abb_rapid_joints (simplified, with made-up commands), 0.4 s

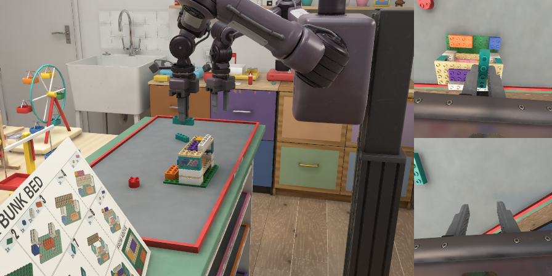R joints 129 63 -135 116 -75 11 -9, 421 -317 117, 0 0 -100, -55 -84 0, 44. L joints 122 18 -114 102 -70 26 -10, 457 41 181, 1 -1 -100, -4 -100 0, 14. Torso joints 686. Base. Camera 84 1235 530, 23 -92 -32, -97 -24 0
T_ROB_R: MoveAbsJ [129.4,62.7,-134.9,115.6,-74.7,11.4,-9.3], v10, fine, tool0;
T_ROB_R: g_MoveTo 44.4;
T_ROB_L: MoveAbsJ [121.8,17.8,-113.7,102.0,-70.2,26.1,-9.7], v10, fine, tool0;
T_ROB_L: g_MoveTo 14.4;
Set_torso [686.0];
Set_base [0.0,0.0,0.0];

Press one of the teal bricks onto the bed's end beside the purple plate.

T_ROB_R: MoveAbsJ [129.4,62.7,-135.0,115.5,-74.7,11.4,-9.4], v10, fine, tool0;
T_ROB_L: MoveAbsJ [124.7,31.7,-114.8,115.3,-72.7,23.7,-10.3], v200, fine, tool0;
T_ROB_L: g_MoveTo 7.5;
